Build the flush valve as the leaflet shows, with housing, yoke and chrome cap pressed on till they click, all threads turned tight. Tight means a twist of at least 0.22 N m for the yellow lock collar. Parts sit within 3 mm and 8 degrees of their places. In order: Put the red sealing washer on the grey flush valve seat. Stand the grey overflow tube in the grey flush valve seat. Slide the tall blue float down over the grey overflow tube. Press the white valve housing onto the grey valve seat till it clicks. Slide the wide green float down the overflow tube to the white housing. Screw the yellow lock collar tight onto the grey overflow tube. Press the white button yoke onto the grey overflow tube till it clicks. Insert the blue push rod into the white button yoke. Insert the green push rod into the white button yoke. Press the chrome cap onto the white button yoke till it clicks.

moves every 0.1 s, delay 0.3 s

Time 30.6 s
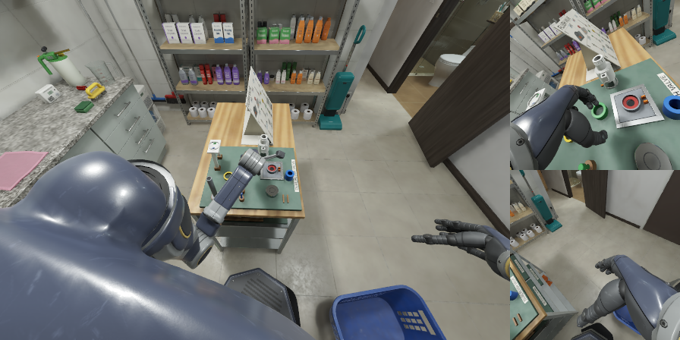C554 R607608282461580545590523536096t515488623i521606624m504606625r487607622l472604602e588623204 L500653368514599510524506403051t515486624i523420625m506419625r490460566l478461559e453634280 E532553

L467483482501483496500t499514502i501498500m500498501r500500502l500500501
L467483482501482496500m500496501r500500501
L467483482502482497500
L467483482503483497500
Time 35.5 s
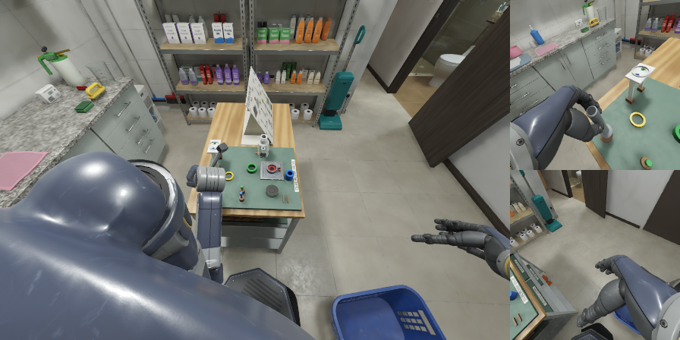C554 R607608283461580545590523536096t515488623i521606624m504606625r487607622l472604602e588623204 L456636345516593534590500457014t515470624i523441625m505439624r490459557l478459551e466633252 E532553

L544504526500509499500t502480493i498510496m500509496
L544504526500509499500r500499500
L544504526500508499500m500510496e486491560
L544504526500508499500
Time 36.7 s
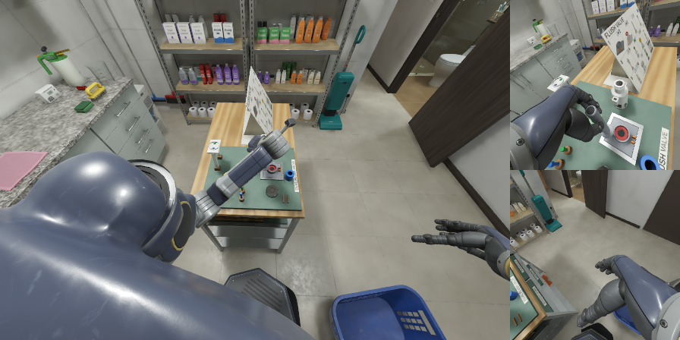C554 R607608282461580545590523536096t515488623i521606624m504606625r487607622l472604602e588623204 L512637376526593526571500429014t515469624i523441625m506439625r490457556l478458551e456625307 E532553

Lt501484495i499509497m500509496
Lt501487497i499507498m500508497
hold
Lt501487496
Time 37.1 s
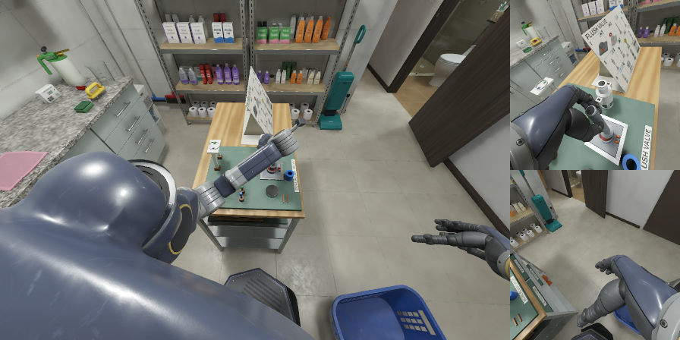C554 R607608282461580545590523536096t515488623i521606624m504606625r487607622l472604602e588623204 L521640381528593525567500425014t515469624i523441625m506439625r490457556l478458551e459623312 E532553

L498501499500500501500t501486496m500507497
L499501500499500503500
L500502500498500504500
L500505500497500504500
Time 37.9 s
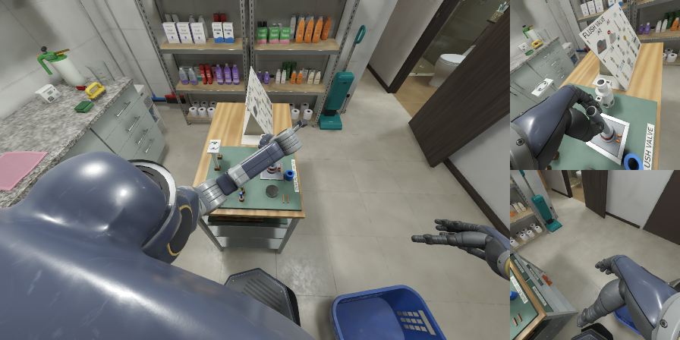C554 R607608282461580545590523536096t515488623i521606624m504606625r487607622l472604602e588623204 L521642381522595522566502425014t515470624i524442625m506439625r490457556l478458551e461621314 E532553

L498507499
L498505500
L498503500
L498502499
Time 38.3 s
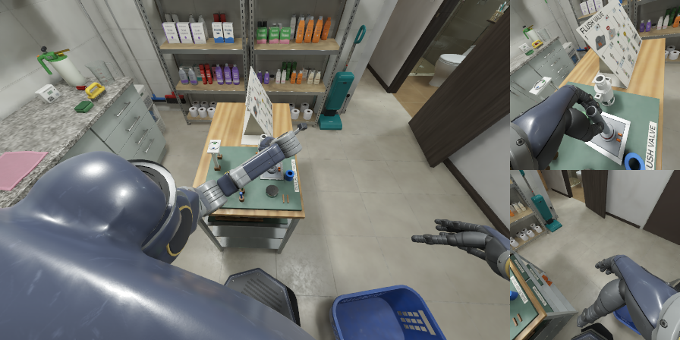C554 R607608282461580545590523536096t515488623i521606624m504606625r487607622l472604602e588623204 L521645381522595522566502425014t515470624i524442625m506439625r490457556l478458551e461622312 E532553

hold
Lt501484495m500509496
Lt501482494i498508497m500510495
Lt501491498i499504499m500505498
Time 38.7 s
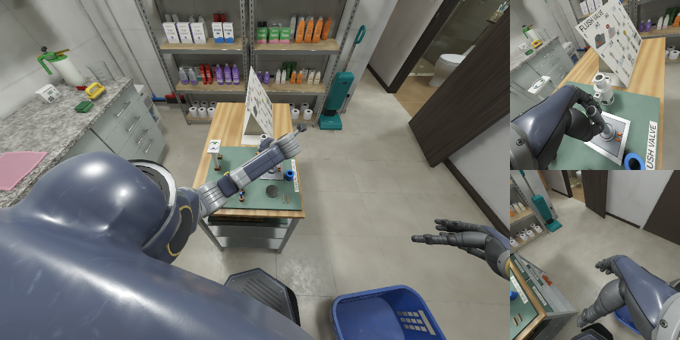C554 R607608282461580545590523536096t515488623i521606624m504606625r487607622l472604602e588623204 L521646381522595522566502425014t515470624i524442625m506439625r490457556l478458551e461623312 E532553

L499500499t500501500i501500500m499500500
L499499499t500502500i500499500m499499500
L498499500t500503500i500497500m500497500
L498496500t500503500i499496500m500496500
L498492499t500507500i500489500m500492500r500501502l500501501
L499485498500501500500t500514500i500483500m500485500r500500504l501502505
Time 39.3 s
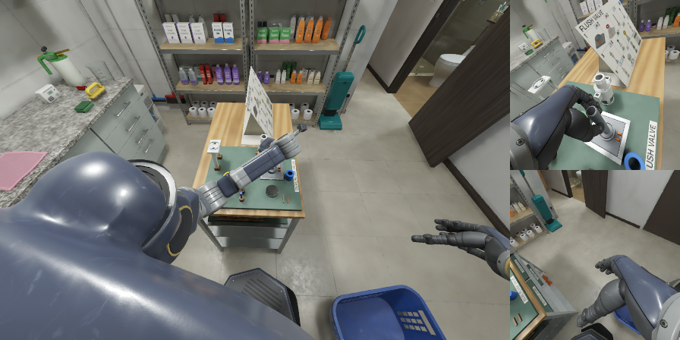C554 R607608282461580545590523536096t515488623i521606624m504606625r487607622l472604602e588623204 L521646381522595522566502425017t515472624i524441626m506438625r490457556l478458551e461622312 E532553

L501476498500502500500t500520500i500477500m500479500r500501504l500501504
L505474496500505499500i500483500m500483501r500503504l501502504e504490513
L511479492501510497500m500491500r500502504l501501504
L516485490502514496500r500501505l501501504
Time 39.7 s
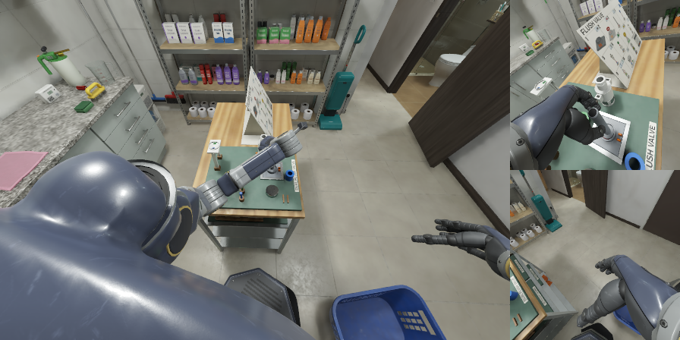C554 R607608282461580545590523536096t515488623i521606624m504606625r487607622l472604602e588623204 L521643381522595522566502425036t515480625i524429626m506429625r490458558l478460552e462622313 E532553

L520490487502515496500
L523493485502515496500
L526495484501514496500
L523505486501513496500
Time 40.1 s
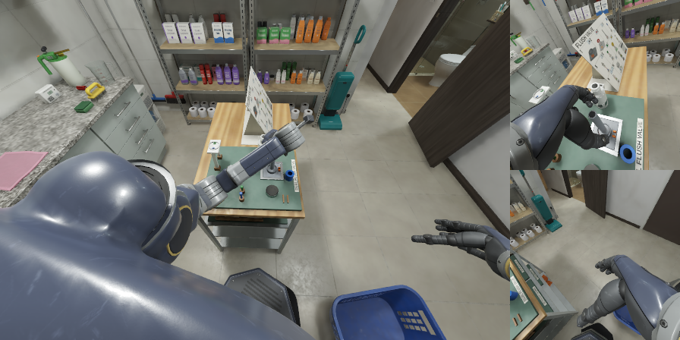C554 R607608282461580545590523536096t515488623i521606624m504606625r487607622l472604602e588623204 L527633378528594520555501416067t515495624i524412626m506412625r490460564l479461558e461620315 E532553

L515520490501511497500e497505493
L507534494501509497500e492509487
L501542498500507497500
L498544500500507498500
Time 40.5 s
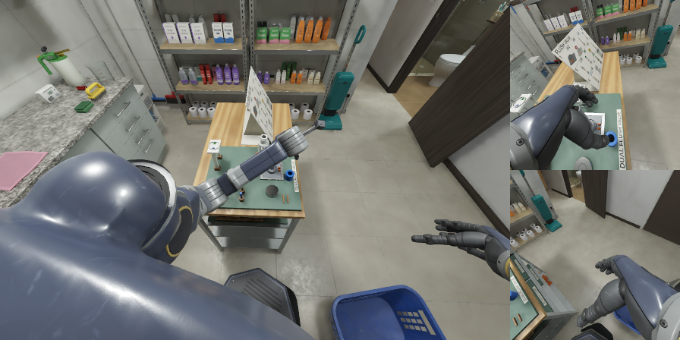C554 R607608282461580545590523536096t515488623i521606624m504606625r487607622l472604602e587623204 L539633371538592514534501406068t515495624i524412626m506412625r490460566l479461559e461623312 E532553

L497542500501506498500
L497534499501504498500
L497522499500502499500
L498511500500501500500
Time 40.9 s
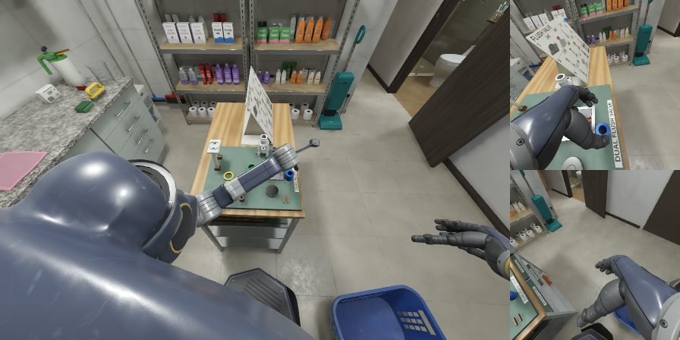C554 R607608282461580545590523536096t515488623i521606624m504606625r487607622l472604602e588623204 L541651370542590510522500403068t515495624i524412626m506412625r490460566l479461559e456628302 E532553

L498504500
hold
hold
hold
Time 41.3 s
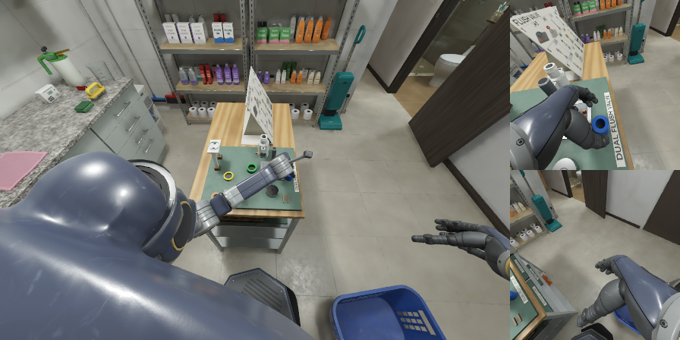C554 R607608282461580545590523536096t515488623i521606624m504606625r487607622l472604602e588623204 L541660370543590509519500402068t515495624i524412626m506412625r490460566l479461559e455629299 E532553

hold
L498499500
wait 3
L499504499t500495500i500504500m500505500
L499509499e501497506
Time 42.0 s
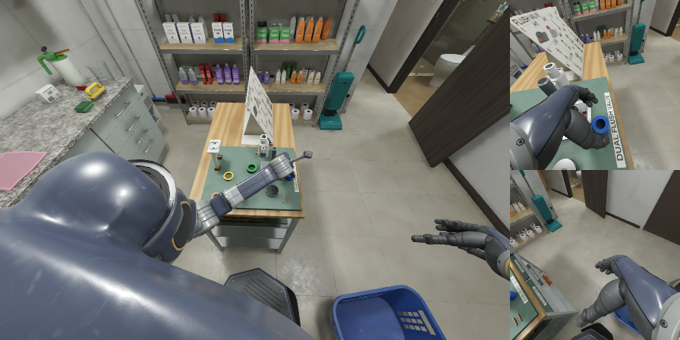C554 R607608282461580545590523536096t515488623i521606624m504606625r487607622l472604602e588623204 L541660370543590509519500402068t515495624i524412626m506412625r490460566l479461559e455629299 E532553

L499517499t500495500i500504500m500505500
L498522500t500496500i500504500m500505500
L498520499t500496500i500504500m500505500
L498514499t500496500i500505500m500505500
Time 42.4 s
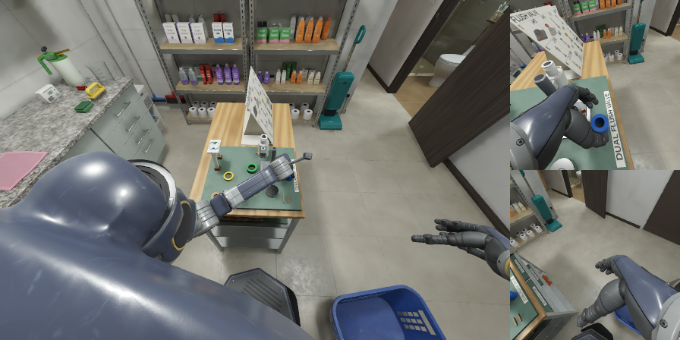C554 R607608282461580545590523536096t515488623i521606624m504606625r487607622l472604602e588623204 L541662370543590509519500402060t515491624i524416626m506416625r490460566l479461559e455629299 E532553

L498508499t500496500i500505500m500505500
L498504500t500496500i500505500m500505500
Lt500496500i500506500m500505500
Lt500496500i500506500m500505500
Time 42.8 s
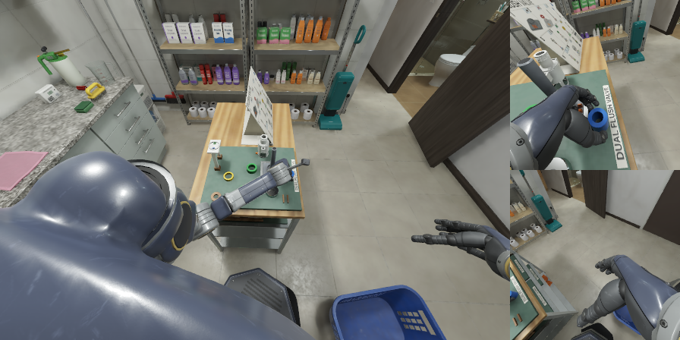C554 R607608282461580545590523536096t515488623i521606624m504606625r487607622l472604602e588623204 L541671370543590509519500402048t515486624i524422626m506423625r490460566l479461559e455630297 E532553

L498499499t500496500i500506500m500505500
Lt500496500i500506500m500505500
Lt500498500i500502500m500501500
Lt500491499i499504499m500503499r500500499l500499499
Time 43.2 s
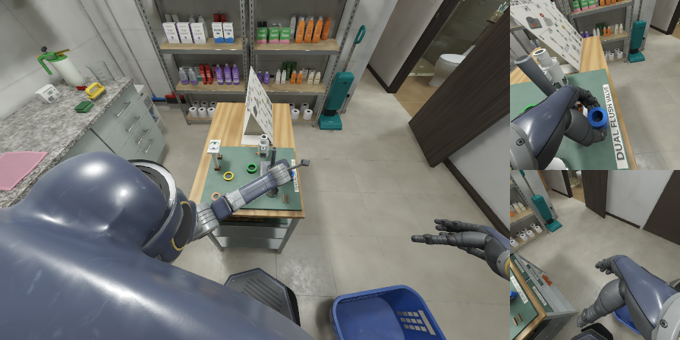C554 R607608282461580545590523536096t515488623i521606624m504606625r487607622l472604602e588623204 L541671370543590509519500402039t515482625i524428626m506429625r490460566l479461559e455630297 E532553

Lt501483497i499507498m500505498r500500497l500500498
Lt502479496i499509498m500508497l501500497
Lt502481496r500500497l501499497
Lt502480495i499511497m500510497r500500497
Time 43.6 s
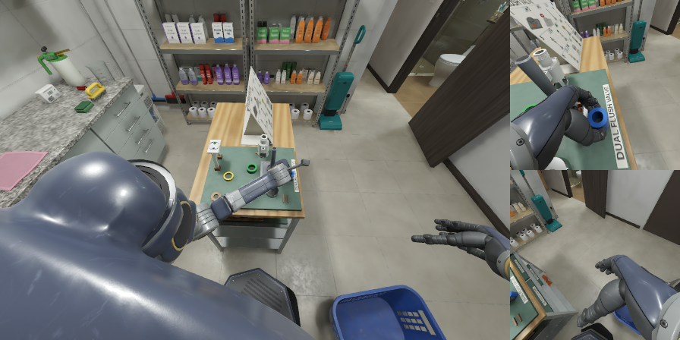C554 R607608282461580545590523536096t515488623i521606624m504606625r487607622l472604602e588623204 L541671370543590509519500402036t515481625i524430626m506430625r490460564l479461558e455630297 E532553

Lr500500497l500500498
Lr500500497l500500498
hold
Lr500499497l500499498
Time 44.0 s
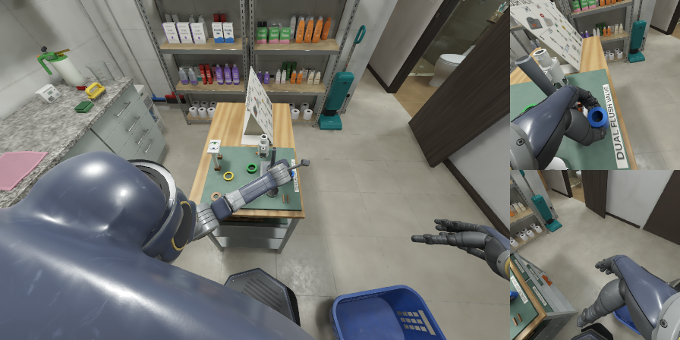C554 R607608282461580545590523536096t515488623i521606624m504606625r487607622l472604602e588623204 L541671370543590509519500402035t515480624i524430626m506431625r490460561l479460555e455630297 E532553

L498495500
L498489499
L498477499r500499499l500499499
L498465499e502494516
L499457499e502491521
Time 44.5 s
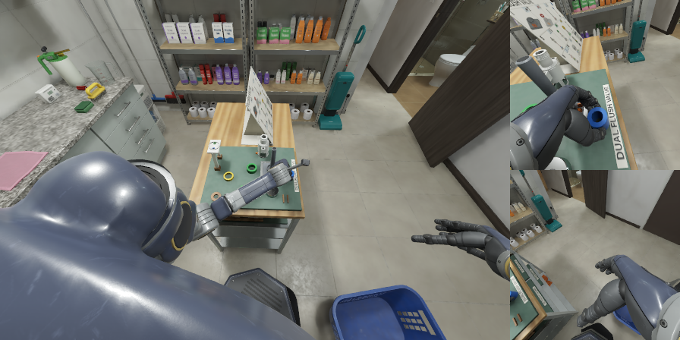C554 R607608282461580545590523536096t515488623i521606624m504606625r487607622l472604602e588623204 L541670370543590509519500402035t515481624i524431625m506431625r490459557l478460552e455630297 E532553

L498453500r499499499e505489523
L499451500e507488525
L498451499e508486527
L495454500e507485525
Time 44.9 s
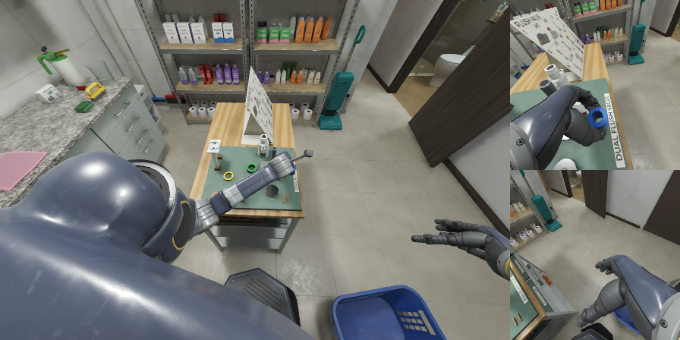C554 R607608282461580545590523536096t515488623i521606624m504606625r487607622l472604602e588623204 L541655370543590509520500402035t515481624i524431625m506431625r490458557l478459551e455629301 E532553

L489459503e505486521
L477470507e497492513
L466482511e488497504
L458490513e484501497
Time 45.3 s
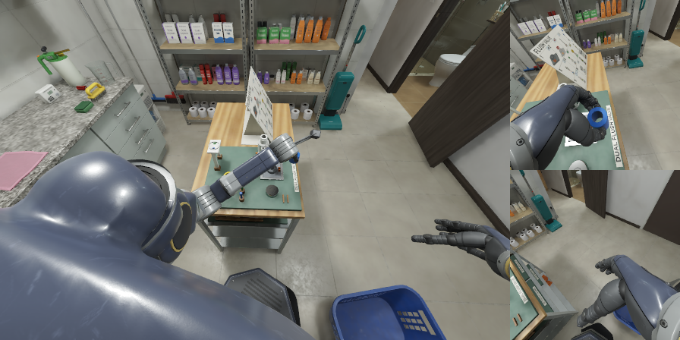C554 R607608282461580545590523536096t515488623i521606624m504606625r487607622l472604602e587623204 L540632370543590509520500402035t515481624i524431625m506431625r490458556l478458551e457623312 E532553

L454495514e483503492
L458501513500499500500e485503491
L467504510
L479507506
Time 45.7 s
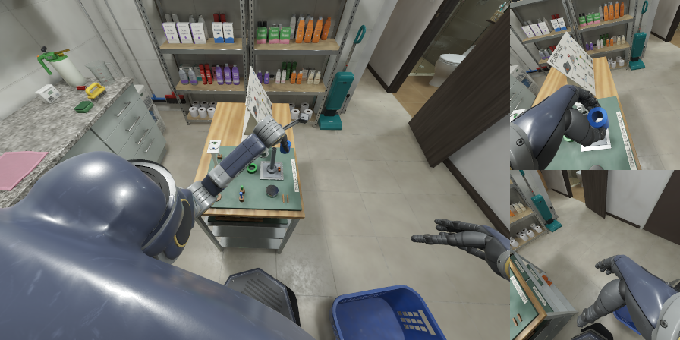C554 R607608282461580545590523536096t515488623i521606624m504606625r487607622l472604602e588623204 L525624376543590509519500402035t515481624i524431625m506431625r490458556l478458551e449623309 E532553

L490507503
L496505501
hold
hold
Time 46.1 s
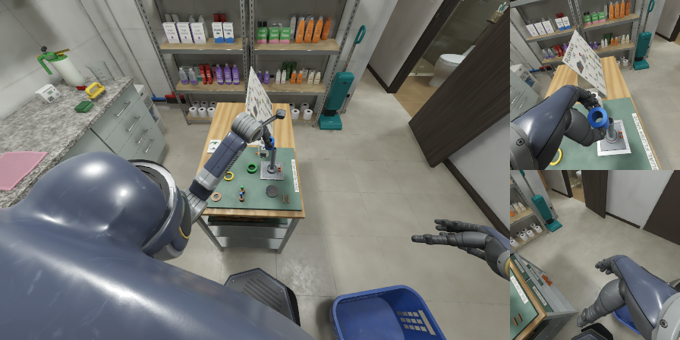C554 R607608282461580545590523536096t515488623i521606624m504606625r487607622l472604602e588623204 L513625380543590509520500402035t515481624i524431625m506431625r490458556l478458551e446625306 E532553

L498500499
hold
L501500500
L505500501499500501500
L510501503499500502500
L513501503499500503500
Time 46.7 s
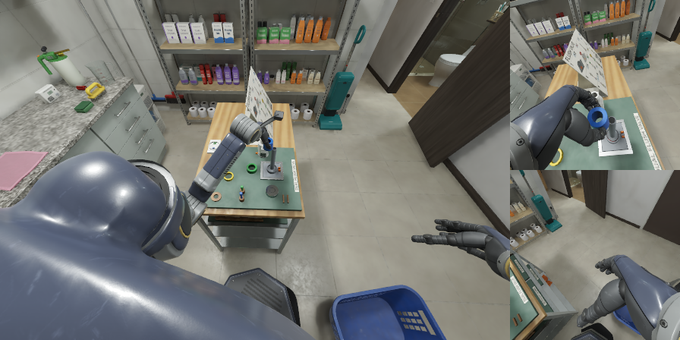C554 R607608282461580545590523536096t515488623i521606624m504606625r487607622l472604602e588623204 L513627380543590509520500402035t515481624i524431625m506431625r490458556l478458551e446625305 E532553

L512502503499500503500
L509503502499500502500
L504505500
L500507499
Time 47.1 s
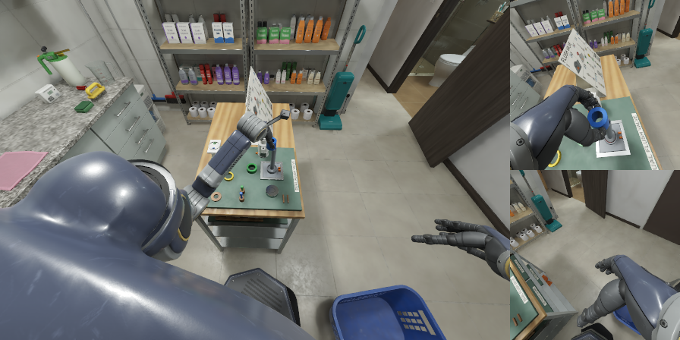C554 R607608282461580545590523536096t515488623i521606624m504606625r487607622l472604602e588623204 L517627381540591508520500402035t515481624i524431625m506431625r490458556l478458551e448623309 E532553

L498508499
L498507500
L498506500
L498504500
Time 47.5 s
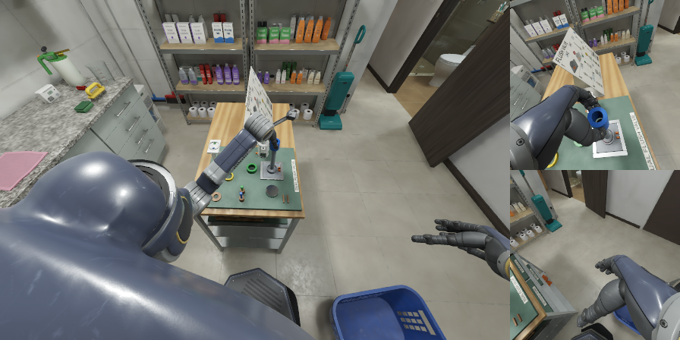C554 R607608282461580545590523536096t515488623i521606624m504606625r487607622l472604602e588623204 L520629381538592507520499402035t515481624i524431625m506431625r490458556l478458551e449622311 E532553

hold
hold
hold
L499501499
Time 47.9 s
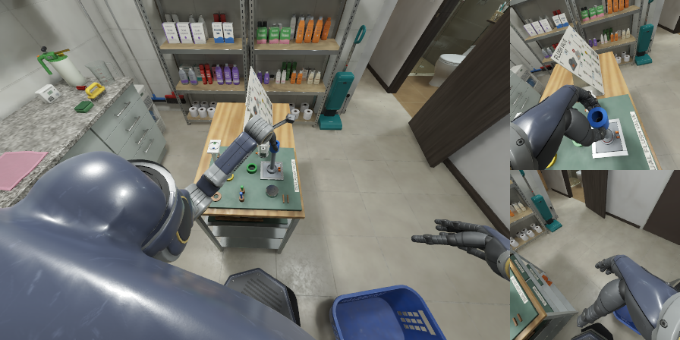C554 R607608282461580545590523536096t515488623i521606624m504606625r487607622l472604602e588623204 L520632382538592507520499402035t515481624i524431625m506431625r490458556l478458551e449623309 E532553

L498503499
L498510499
L498518499
L498528499e500504492
L499535499e499505490
L498537500
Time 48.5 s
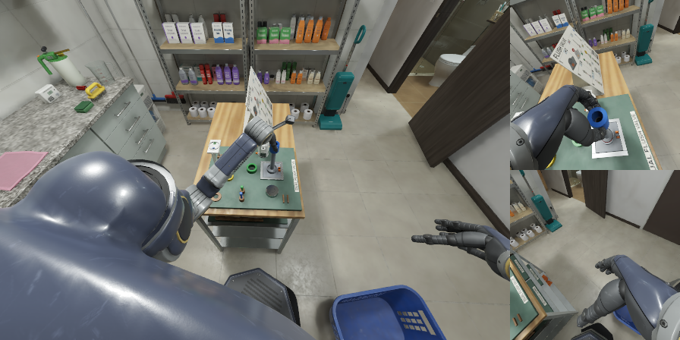C554 R607608282461580545590523536096t515488623i521606624m504606625r487607622l472604602e588623204 L520635382538592507520499402035t515481624i524431625m506431625r490458556l478458551e449625307 E532553

L498537499
L498536499
L499532499
L498522499t503479496r500499500
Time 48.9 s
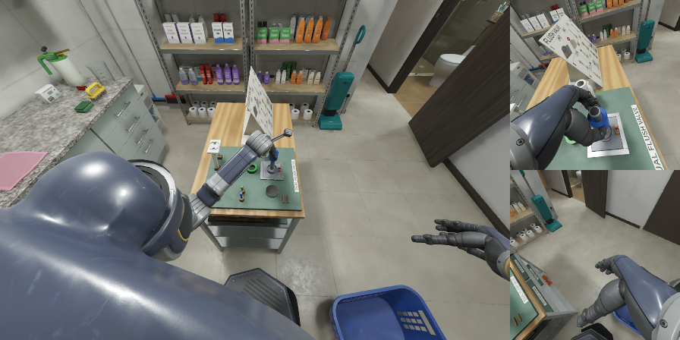C554 R607608282461580545590523536096t515488623i521606624m504606625r487607622l472604602e588623204 L520650382538592507520499402035t515481624i524431625m506431625r490458556l478458551e449628300 E532553

L498512499
L498505500
hold
hold
